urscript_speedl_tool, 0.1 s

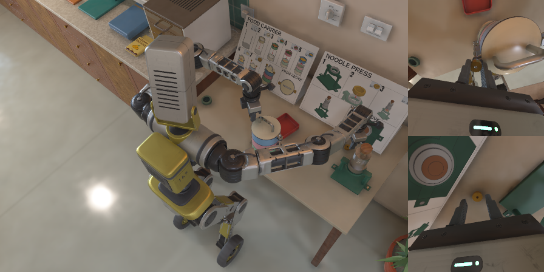R 467 1292 751, 2 100 0, 13 0 -99, 42. L 48 1119 814, 0 100 0, 18 0 -98, 23. Base. Camera 1341, -12 83 54, 99 14 0

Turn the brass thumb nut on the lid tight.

speedl(in_tool([0.000, 0.000, 0.000, 0.00, 0.00, 0.00]), a=5) # right
rq_move(158) # right
speedl(in_tool([0.000, 0.000, 0.000, 0.00, 0.00, 1.13]), a=5) # left
rq_move(255) # left
set_base([0.000, 0.000, 0.00])
